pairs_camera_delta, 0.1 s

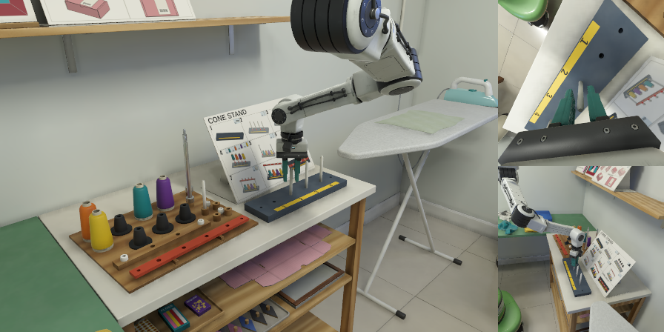R 134 35 1260, 2 93 37, -100 0 6, 26. Base. Camera 1396, -2 -93 -38

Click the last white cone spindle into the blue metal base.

position x=+1 y=-1 z=+0 rotation rx=-0.1 ry=+0.0 rz=+0.0 | base forward=+0 left=+0 turn_left=+0.0
